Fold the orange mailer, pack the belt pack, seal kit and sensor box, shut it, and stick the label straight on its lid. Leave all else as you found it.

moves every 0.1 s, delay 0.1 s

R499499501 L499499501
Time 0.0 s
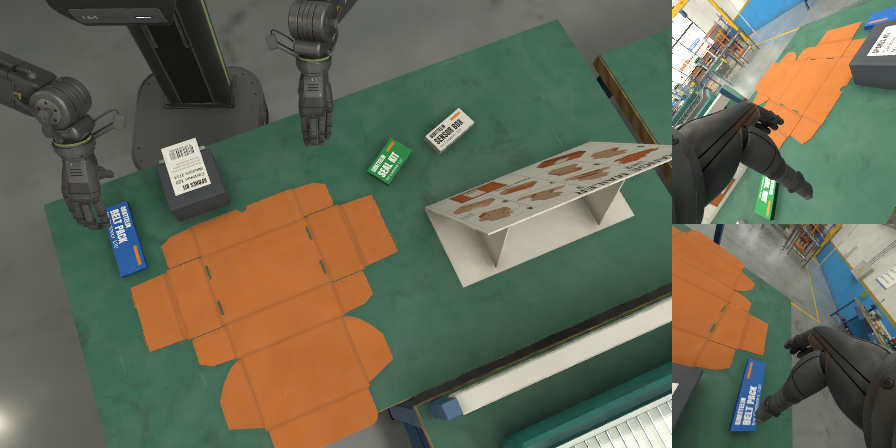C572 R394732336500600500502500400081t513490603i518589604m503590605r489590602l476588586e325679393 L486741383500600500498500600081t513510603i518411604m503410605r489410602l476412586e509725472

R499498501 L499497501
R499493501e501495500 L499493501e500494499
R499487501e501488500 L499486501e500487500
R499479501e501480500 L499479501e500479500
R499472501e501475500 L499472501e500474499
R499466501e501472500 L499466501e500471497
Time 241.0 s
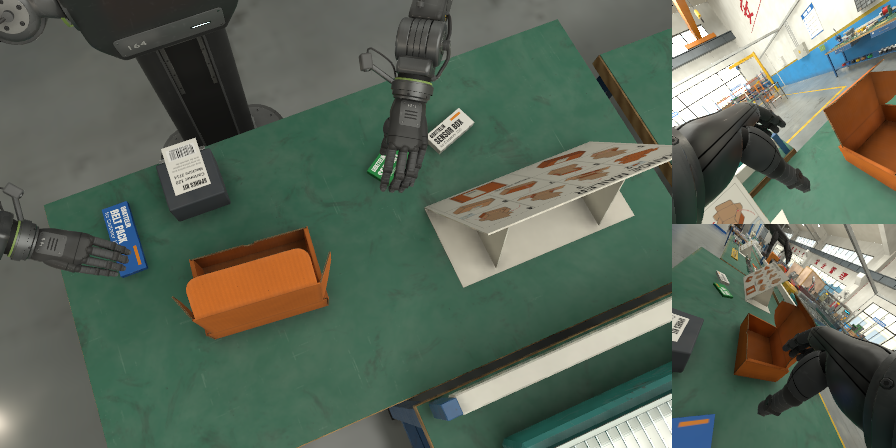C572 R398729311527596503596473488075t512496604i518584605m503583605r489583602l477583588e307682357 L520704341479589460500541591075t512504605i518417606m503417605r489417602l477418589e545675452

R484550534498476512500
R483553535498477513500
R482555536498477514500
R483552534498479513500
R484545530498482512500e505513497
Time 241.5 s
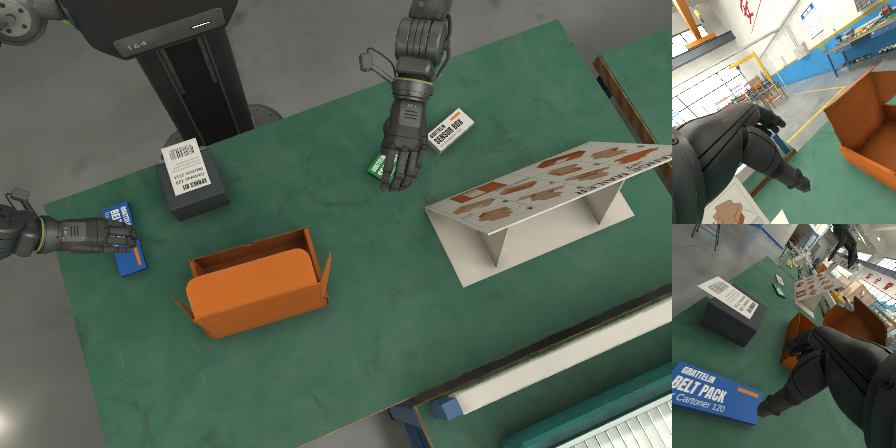C572 R391749324510599506598489519077t512495604i518584605m503584605r489584602l477583588e308687356 L520704341480589460500541591075t512504605i518417606m503417605r489417602l477418589e545675452

R489532521499487508500e504507496
R493517512e502504498
hold
hold
hold
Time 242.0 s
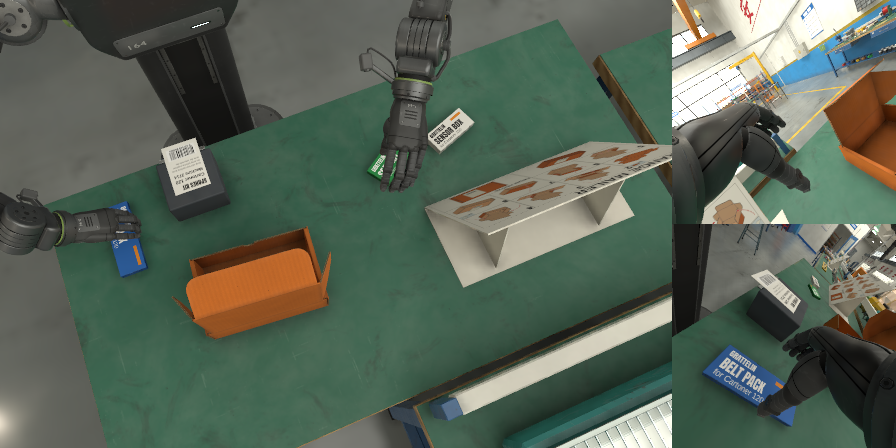C572 R387761331499600505593499536077t512495604i518584605m503584605r489584602l477583588e309690356 L520704341479589460500540591075t512504605i518417606m503417605r489417602l477418589e545675452

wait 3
R500499502
R500498503
hold
hold
R499499502
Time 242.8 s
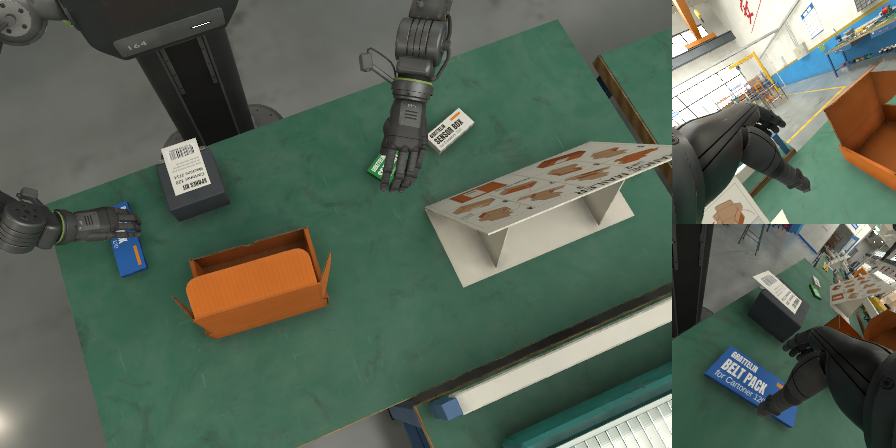C572 R387760332498600505593500536077t512495604i518584605m503584605r489584602l477583588e309690356 L520704341479589460500541591075t512504605i518417606m503417605r489417602l477418589e545676452

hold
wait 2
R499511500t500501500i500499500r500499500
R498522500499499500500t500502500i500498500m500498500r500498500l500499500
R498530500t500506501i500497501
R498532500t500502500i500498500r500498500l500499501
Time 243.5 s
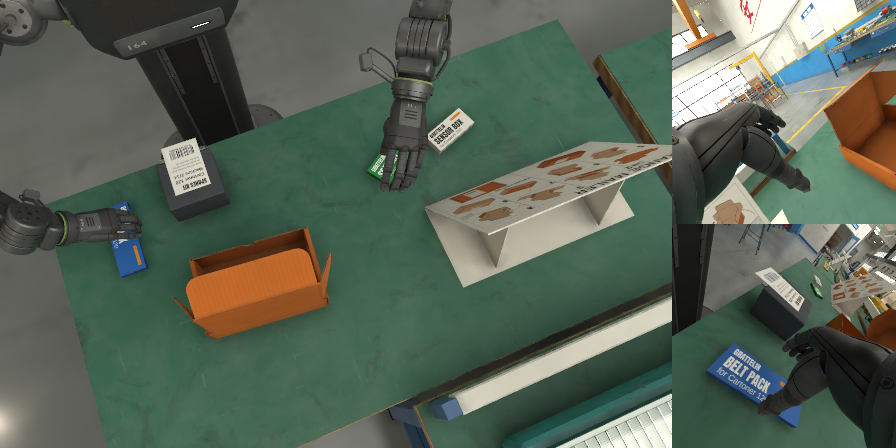C572 R386764332498600505593500536074t513496604i518582605m503583605r489583602l477582589e309691356 L520704341479589460500541591075t512504605i518417606m503417605r489417602l477418589e545676452

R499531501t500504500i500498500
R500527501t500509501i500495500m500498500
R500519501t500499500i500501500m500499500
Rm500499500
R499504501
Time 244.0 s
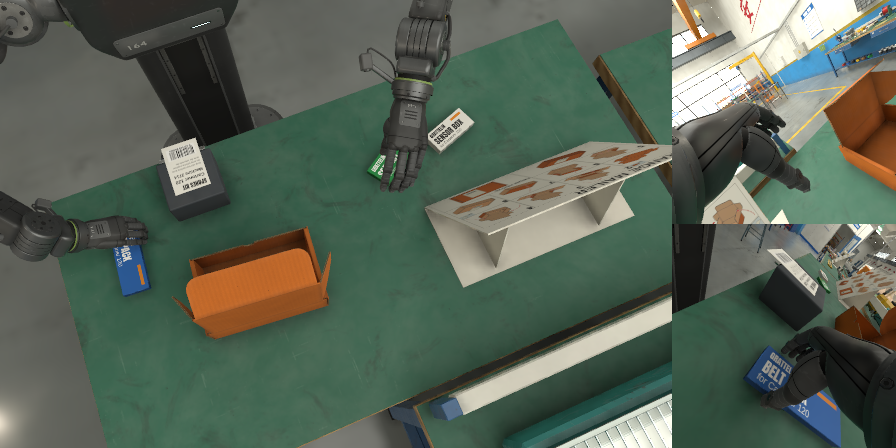C572 R386775332498600505593500537066t513502605i518579606m503581605r489582602l477582589e311697355 L520704341480589460500541591075t512504605i518417606m503417605r489417602l477418589e545676452

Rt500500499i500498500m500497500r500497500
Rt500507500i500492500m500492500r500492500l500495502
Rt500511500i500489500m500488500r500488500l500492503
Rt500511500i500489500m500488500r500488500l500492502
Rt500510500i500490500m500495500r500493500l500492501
